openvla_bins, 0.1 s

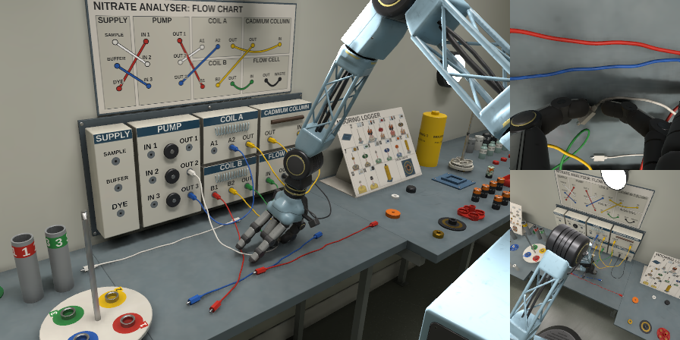R 70 214 1226, -21 86 47, -76 16 -63, 16, tips 0 -20 157, 30 125 157, 0 19 160, -30 124 157. Base. Camera 652, 3 -93 -37

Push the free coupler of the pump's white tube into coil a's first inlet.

128 128 128 128 128 128 28 128 128 128 128 128 128 128 128 128 128 128 128 128 128 128
